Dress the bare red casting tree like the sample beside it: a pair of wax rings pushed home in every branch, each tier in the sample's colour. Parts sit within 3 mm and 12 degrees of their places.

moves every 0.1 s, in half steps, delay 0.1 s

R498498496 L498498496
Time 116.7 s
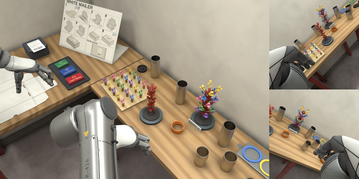C545 R489657350500600500592500539104t509490633i525612635m507613635r489613631e478607253 L402665431500600500408500461104t509510633i525388635m506387635r489387631e301657432

R498492496 L498492496
R499478498e500484504 L498478496e503480501
R499464498e500466504 L499462498e500462500
R498458496e502460504 L499456498e500456500
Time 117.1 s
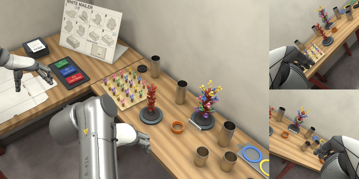C545 R489654350500600500592500539104t509490633i525612635m507613635r489613631e478606253 L402662431500600500408500461104t509510633i525388635m506387635r489387631e301655432

R497466495e501468502 L498466496e500466500
R498480496 L498480496e503480501
hold
hold
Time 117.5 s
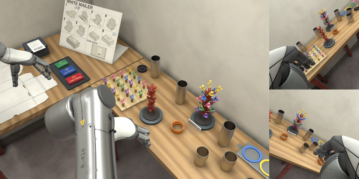C545 R489648349500600500592500539104t509490633i525612635m507613635r489613631e479598253 L402656431500600500408500461104t509510633i525388635m506387635r489387631e301648432

hold
R498496496
hold
B503500501
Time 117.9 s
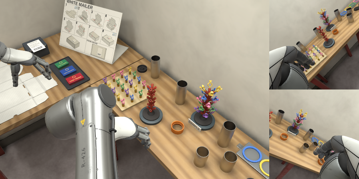C545 R489648350500600500592500539104t509490633i525612635m507613635r489613631e478598253 L402656431500600500408500461104t509510633i525388635m506387635r489387631e301648432

B508499504
B516499507
B524499510
B532499513
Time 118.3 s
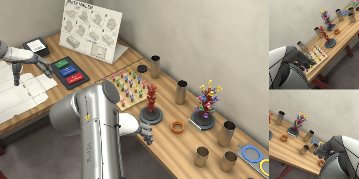C545 R492648353500600500592500540104t509490633i525612635m507613635r489613631e482599255 L403656433500600500408500460104t509510633i525388635m506387635r489387631e302648433

B538498517
B543497519
B548497521
B552498523
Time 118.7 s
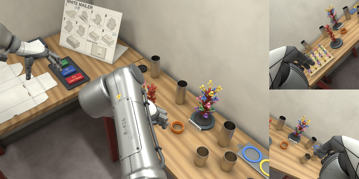C545 R504648367500600500589500545104t509490633i525612635m507613635r489613631e498599267 L412656442500600500411500455104t509510633i525388635m506387635r489387631e310648436

B555498524
B557498524
B557497525
B557497525
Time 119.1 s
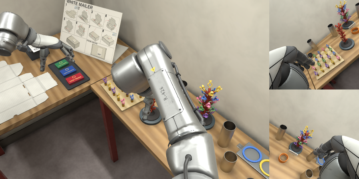C545 R520648387500600500586500551104t509490633i525612635m507613635r489613631e520599287 L423657456500600500414500449104t509510633i525388635m506387635r489387631e321648441

B555497524
B553498523
B549498521
B545498519
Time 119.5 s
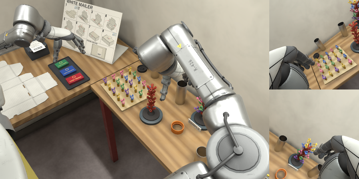C545 R534648407500600500582500557104t509490633i525612635m507613635r489613631e542598308 L432656469500600500418500443104t509510633i525388635m506387635r489387631e332648448

B539498517
B533498515
B525499511
B518499508
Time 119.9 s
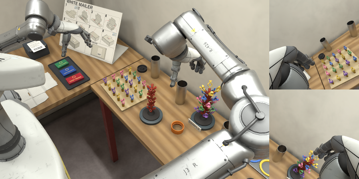C545 R543648422500600500579500561104t509490633i525612635m507613635r489613631e557598324 L438657479500600500421500439104t509510633i525388635m506387635r489387631e339648453

B510499505
hold
hold
E500501
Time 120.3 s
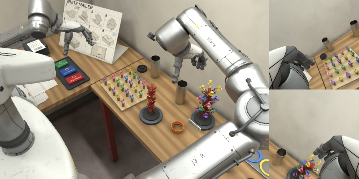C545 R545648425500600500578500562104t509490633i525612635m507613635r489613631e561598329 L439656481500600500421500438104t509510633i525388635m506387635r489387631e341648454

E495514
E485541
E473573
E465594
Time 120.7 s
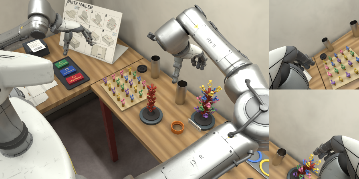C545 R545648426500600500578500562104t509490633i525612635m507613635r489613631e561598329 L439656481500600500421500438104t509510633i525388635m506387635r489387631e342648454

E464596
E472576
hold
hold
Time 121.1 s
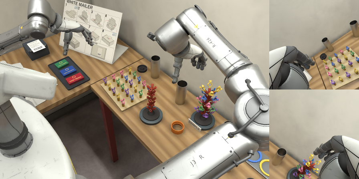C545 R545648425500600500578500562104t509490633i525612635m507613635r489613631e561598329 L439656481500600500421500438104t509510633i525388635m506387635r489387631e342648454

hold
hold
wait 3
Lm500501500
Li498500500m499513501r500507501
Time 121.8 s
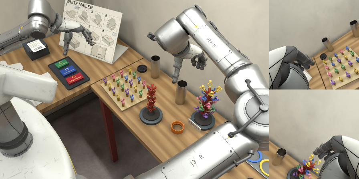C545 R545648425500600500578500562104t509490633i525612635m507613635r489613631e561598329 L439656481500600500421500438104t509510633i525388635m506387635r489387631e342648454

Li495500500m499546486r499535497
Li493500500m499556464r500564471
Li494500500m501544452r500557450
Li498500500m500517465r503527448
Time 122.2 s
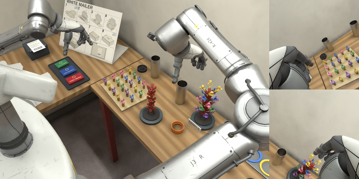C545 R545648425500600500578500562104t509490633i525612635m507613635r489613631e561598329 L439656481500600500421500438079t509510633i519388635m505443609r487444613e342648454

Li498500500m501505482
Li499500500m501502493
Lm501501496r500500497
R498496490 L503502497t501495501i500503501
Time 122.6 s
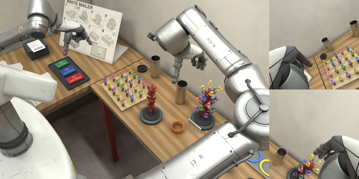C545 R545648425500600500578500562104t509490633i525612635m507613635r489613631e561598329 L439656481500600500421500438074t509510633i516388634m507453581r489457572e342648454

R495490478500498500500 L512514497t501492501i500506501
R489484461501492502500 L523528497503504501500t502490501i500509501
R484476444499482503500 L534540494505510502500t502490500i500509500
R480472424499472503500 L541550493512520503500t502491500i500509500
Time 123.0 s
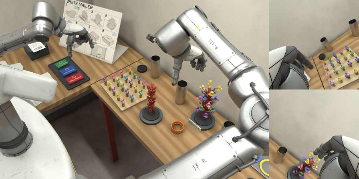C545 R543646420499600500576500565104t509490633i525612635m507613635r489613631e562598325 L443661481499600501420500440059t510500634i516397636m507453580r489457571e342648455

R474470406500464504500 L542558492519534505500t502491500i500510500
R472472392500460504500 L540562491524546505500t502491500i500510500
R474476385499458503500 L537560490525554502500t502490500i500510500
R476482381499460503500 L532558493522556499500t502491500i500510500
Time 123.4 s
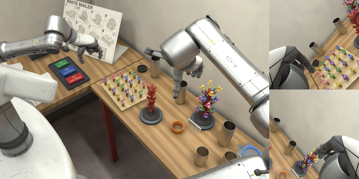C545 R538640400498600500556501583104t509490633i525612635m507613635r489613631e567597306 L452674481497599515407503464041t512488634i517410636m507453580r489457571e345650456

R480488380498464501500 L528554494519556498500t502491500i500511500
R481492377498466501500 L525552498514554498500t501492500i499511500
R483496376498468501500 L523546499509550496500t501493500i500506500
R486500379500472500500 L521540497507546495500t501493500i500505500
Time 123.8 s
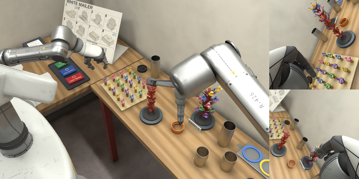C545 R533638375499600500532501595104t509490633i525612635m507613635r489613631e569600279 L458686481507596526400506504023t514477634i516423636m507453580r489457571e345655455

R489502385500476500500 L516534497504540498500t500496499i501509498r500500499
R490502397498480501500 L513528499502536499500t500501500i500502500r501500500
R492504416498486501500 L513524501502532499500t500499500
R494504437500492500500 L512526501500530500500t500493499i500505499m500500499r500500499
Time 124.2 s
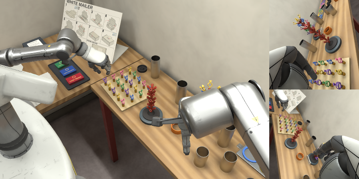C545 R531638352500600500516500599104t509490633i525612635m507613635r489613631e561603251 L462693480516595525406507534017t515473634i517428635m507453580r489457571e347655457

R496504456 L512526501498532501500t500499500i499500500m500500501r499500500
R497502473498498501500 L513528501497536503500t500501500i500498500m500500501
R499502487 L516534502497540503500r500500501
L519538503496544506500i500499500
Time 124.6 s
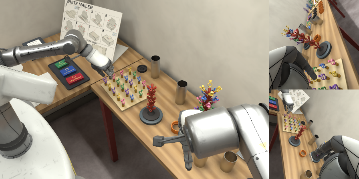C545 R530639344501600500513500599104t509490633i525612635m507613635r489613631e554602238 L465700481520596520417506556015t515471634i516428635m507453580r489457571e352656460

L519540503495546509500
L516538502497544508500
L513536499497538508500
L510532498499528507500
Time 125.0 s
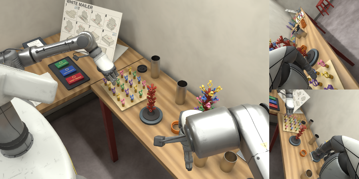C545 R531639344500600500513500599104t509490633i525612635m507613635r489613631e554602238 L469709481520597510440505580015t515472634i516427635m507453581r489457572e365662465

L505530498500516504500
L501522497
R497498497
hold
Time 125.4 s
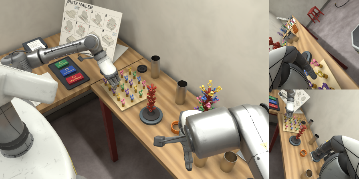C545 R530639344500600500513500599104t509490633i525612635m507613635r489613631e553602238 L471715481518598507448504586015t515472634i516427635m507453581r489457572e372666466

L499498498500500500500
hold
hold
hold
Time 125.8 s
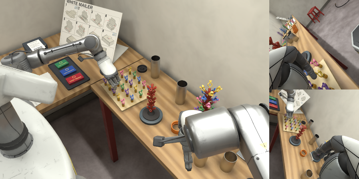C545 R530639344500600500513500599104t509490633i525612635m507613635r489613631e553602238 L471715481518598507448504586015t515472634i516427635m507453581r489457572e372667466

hold
R498498496 L497496499
hold
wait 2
L499522498
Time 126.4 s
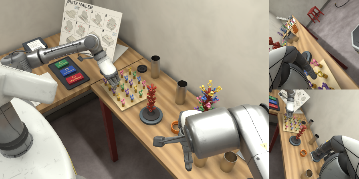C545 R530639344500600500513500599104t509490633i525612635m507613635r489613631e553602237 L471715481518598507448504586015t515472634i516427635m507453581r489457572e372666466

L499544498
R499498498 L499544498
L497530499
L498516496
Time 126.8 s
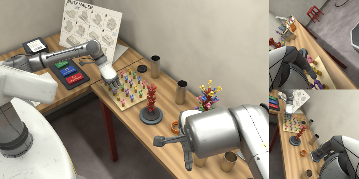C545 R530639344500600500513500599104t509490633i525612635m507613635r489613631e553602237 L471723481518598507448504585015t515472634i516427635m507453581r489457572e373670465

hold
L499498498
hold
Lt500499500i500501500
Lt501496500i500504500
Li500504500
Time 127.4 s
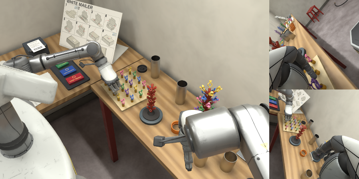C545 R530639344500600500513500599104t509490633i525612635m507613635r489613631e553602237 L470724481518598507448504586015t515471634i517428635m507453581r489457572e373671464

Lt501496500i500505500
Li500505500
Li500503499m500500499r500500499
L499496498t500495499i501505498m500500497r500500497
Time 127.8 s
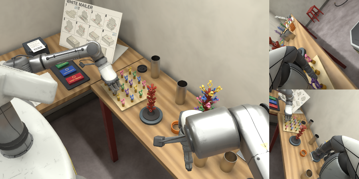C545 R530639344500600500513500599104t509490633i525612635m507613635r489613631e553602237 L470724481518598507448504586010t515468634i516432636m507453580r489457571e373671464

L499482498t500495498m500500496
L499462498501500502500t501492499i501506499r500500497
L501440493502498504500t501493499m500500497r500500497
L504426483505494507500t500493499m500500497r500500497
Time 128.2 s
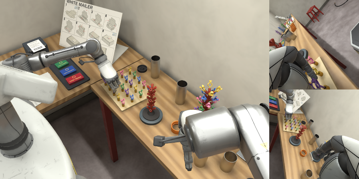C545 R530639344500600500513500599104t509490633i525612635m507613635r489613631e553602237 L470719481517598507448503585009t516467634i517432635m507453577r489457568e373669465

L508426468511488515500i501507498m500500497r500500497
L516434456515482520500m500500497r500499497
L521444449517480523500m500500497
L522450445515480524500
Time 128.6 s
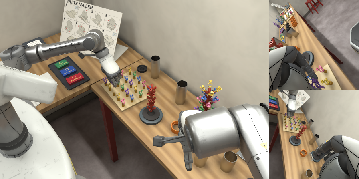C545 R530639344500600500513500599104t509490633i525612635m507613635r489613631e553602237 L473704474505598518440489579009t516468634i517433635m507453573r489456564e373661469

L523456442515478524500t501493498m500499498r500499499
L526460440515476524500
L530462439513474525500
L532462438513472525500
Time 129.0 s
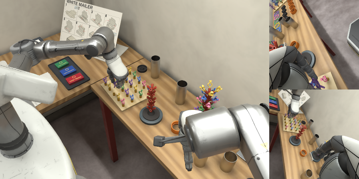C545 R530639344500600500513500599104t509490633i525612635m507613635r489613631e553602238 L477695462483594528432468566009t516467634i517433635m507452570r489455563e384656473

L535464436513470525500
L537466436513468525500e613478509
L541468434510466524500e612454508
Re497496497 L544470435510464522500e609436500
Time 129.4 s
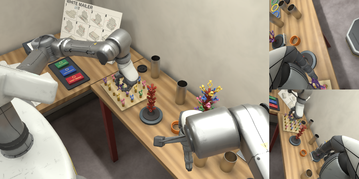C545 R531639344500600500513500599104t509490633i525612635m507613635r489613631e553602238 L484688449459586530427449545009t516467634i517433635m507452570r489455563e406653476

L546470436509460520500e609432494
L549472437510458518500e604430487
L552476440510456513500e597426482
L558480444510454509500e592430475
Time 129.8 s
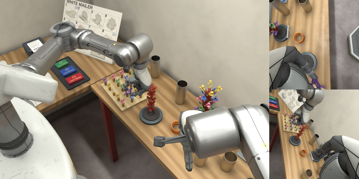C545 R531639344500600500513500599104t509490633i525612635m507613635r489613631e553601237 L494682435438576521426435519009t516467634i517433635m507452570r489455563e429638475

L562482451512450501500e584430468
L564486457516450497500e575448467
Re503504501 L564494466521450493500e572454464
L565500474526452489500e567456460
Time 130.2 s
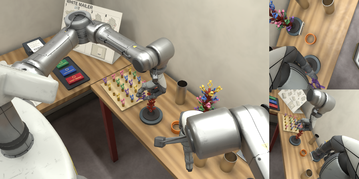C545 R531639343500600500513500599104t509490633i525612635m507613635r489613631e553601237 L508678424432573505427433484009t516467634i517433635m507452570r489455563e447624469

L563506485532454488500e564466457
L564510496536456488500e565458450
L560520507543458488500e568464442
L557524515546462491500e575460428
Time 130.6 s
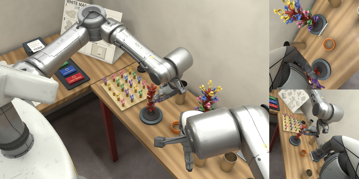C545 R531639343500600500513500599104t509490633i525612635m507613635r489613631e553601237 L523681422436577501435447445009t516467634i517433635m507452570r489455563e462614459

L550532524550466495500e580460413
L547540532552470499500e580474404
L538550542552472504500e580502399
L528556549550474509500e576528399
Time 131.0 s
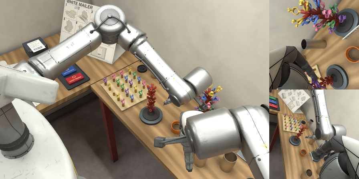C545 R531639343500600500513500599104t509490633i525612635m507613635r489613631e553601237 L534688428436576513453474416009t516467634i517433635m507452570r489455563e479607441

L513566553544480511500e562558418
L496572552535486511500
L475570544523492507500
L461564530512496503500
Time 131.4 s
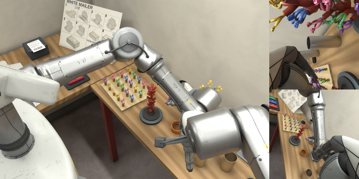C545 R531639343500600500513500599104t509490633i525612635m507613635r489613631e553601237 L536702439427565523468498405009t516467634i517433635m507452570r489455563e491616425

L462546519
L471528508
L484512503
hold
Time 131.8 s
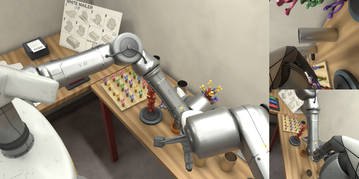C545 R530639343500600500513500599104t509490633i525612635m507613635r489613631e553601237 L530710443427563525469501405009t516467634i517433635m507452570r489455563e491623427

hold
hold
L496500502
hold
L496500502
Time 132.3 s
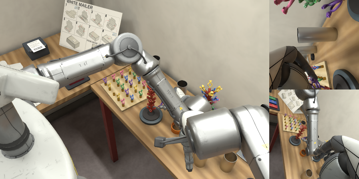C545 R531639343500600500513500599104t509490633i525612635m507613635r489613631e553601237 L530711443427563525468501405009t516467634i517433635m507452570r489455563e490623428

L495500502
hold
hold
hold
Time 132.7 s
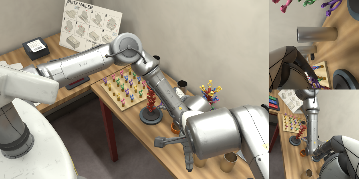C545 R531639343500600500513500599104t509490633i525612635m507613635r489613631e553601237 L530711443427563525468501405009t516467634i517433635m507452570r489455563e490623428

L492504501504496498500
L486510502505492498500
L484510503
L487508501502498499500
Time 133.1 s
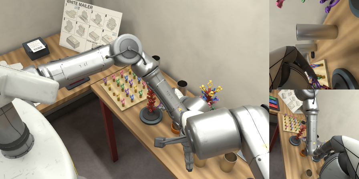C545 R531639343500600500513500599104t509490633i525612635m507613635r489613631e553601237 L528713443426563524472503404009t516467634i517433635m507452570r489455563e490624428

L490506502
L492506501
L494504501
hold
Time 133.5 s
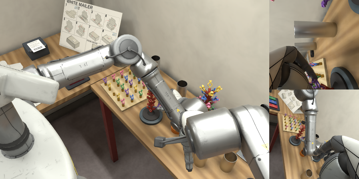C545 R531639343500600500513500599104t509490633i525612635m507613635r489613631e553601237 L527714444426563524472504404009t516467634i517433635m507452570r489455563e490625429

hold
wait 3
L497496499
hold
hold
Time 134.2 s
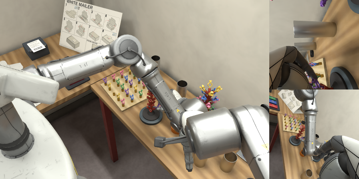C545 R531639343500600500513500599104t509490633i525612635m507613635r489613631e553601237 L526714444426563524472504404009t516467634i517433635m507452570r489455563e490626429

hold
L495504502501500502500
L492508501502500505500
L492510501501500508500
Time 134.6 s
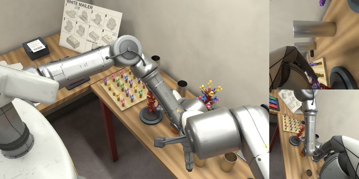C545 R531639343500600500513500599104t509490633i525612635m507613635r489613631e553601237 L526715444426562524472504404009t516467634i517433635m507452570r489455563e490626429

L492508501501500506500
hold
hold
hold
